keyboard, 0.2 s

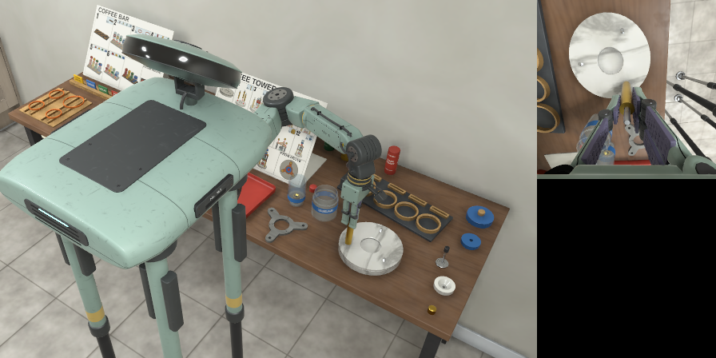R 258 1118 1102, 0 100 -1, -63 -1 -78, 18. Base. Camera 1253, 1 66 75, 100 -2 0

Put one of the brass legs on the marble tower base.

> q6 x6
